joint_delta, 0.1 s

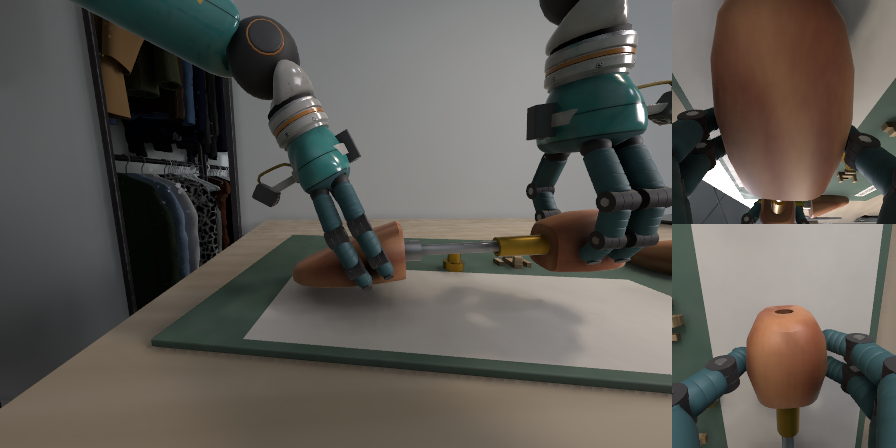R joints 145 82 -113 123 -76 77 70, 439 -247 86, 1 -10 -99, -99 10 -2, 49, tips 0 -32 145, 12 34 146, -12 34 147. L joints 136 53 -106 109 -62 39 63, 461 -39 59, -3 -48 -88, 99 -11 2, 74, tips 0 47 145, 12 -45 146, -12 -43 146. Torso joints 347. Base. Head 0 10. Camera 183 0 144, 98 0 -18, 0 -100 0

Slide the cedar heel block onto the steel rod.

R499491504499502498508485t500526491i500477494m500476494 L499502501501501499498486t500454486i500537491m500538490 B500500500 E500500
